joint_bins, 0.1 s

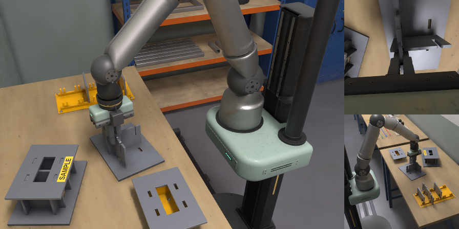R joints 6 18 13 114 -5 48 89, 484 42 74, 0 0 -100, -98 -19 -1, 6. Torso joints 489. Base. Camera 596 795 696, -29 -76 -59, -93 36 0

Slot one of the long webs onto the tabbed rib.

128 129 128 128 128 127 128 0 128 128 128 128
